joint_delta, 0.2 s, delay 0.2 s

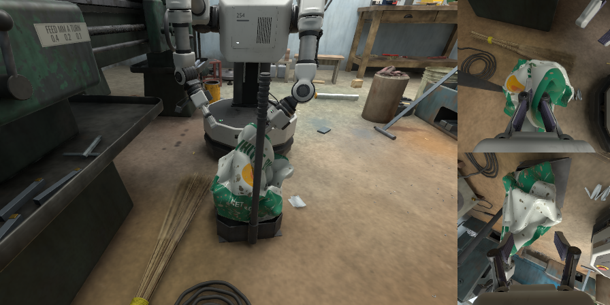R joints 115 0 118 125 -40 132, 514 -135 377, 32 53 -79, -90 -8 -43, 75. L joints 107 -11 85 90 -42 33, 615 17 377, 15 -67 -72, -98 -22 -1, 1. Torso joints 222. Camera 1303 -1 733, -85 -8 -52, -10 100 0

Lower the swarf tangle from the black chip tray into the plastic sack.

R500500500501500499500 L587495581502471507499
